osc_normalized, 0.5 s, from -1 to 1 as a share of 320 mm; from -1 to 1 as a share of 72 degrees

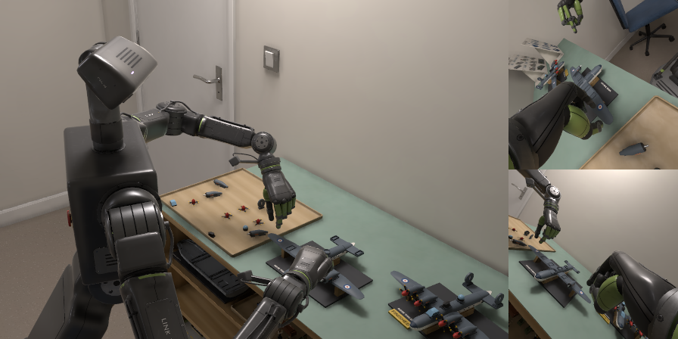R 440 -135 159, 45 47 -76, 55 53 65, 0, tips 21 44 80, 18 48 124, 6 44 74, -10 40 66, -22 38 59. L 468 198 97, 1 -3 -100, -11 99 -3, 17, tips 15 -25 124, 15 -69 126, 6 -44 74, -10 -40 66, -21 -39 59. Base. Camera -28 -1123 969, 28 85 -45, 95 -31 1

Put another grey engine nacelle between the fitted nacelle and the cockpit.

[0.000, 0.002, 0.000, 0.000, 0.000, 0.000, 1.00, 0.000, 0.000, 0.000, 0.000, 0.000, 0.000, 0.000, 0.000, 0.000, 0.000, 0.000, 0.000, 0.000, 0.000, 0.000, -0.070, 0.210, -0.133, 0.007, 0.000, -0.056, 0.67, 0.000, 0.000, 0.000, 0.000, 0.000, 0.000, 0.000, 0.000, 0.000, 0.000, 0.000, 0.000, 0.000, 0.000, 0.000, 0.000, 0.000, 0.000]
